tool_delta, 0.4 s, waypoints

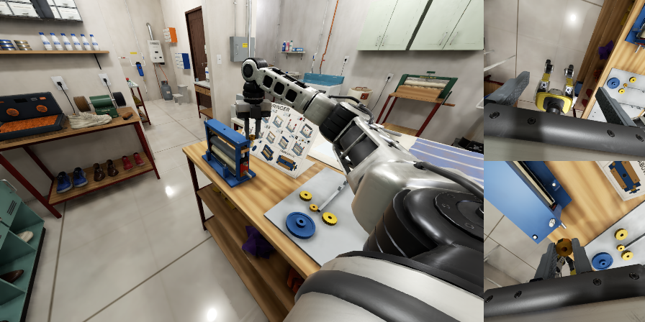R 37 254 537, 0 100 -1, 99 0 15, 25. L -245 -38 180, 0 100 0, 77 0 64, 110. Base. Head -40 34. Camera 493, 0 56 83, 100 0 0

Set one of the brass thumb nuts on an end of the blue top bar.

R537488475500501516494 L500500500
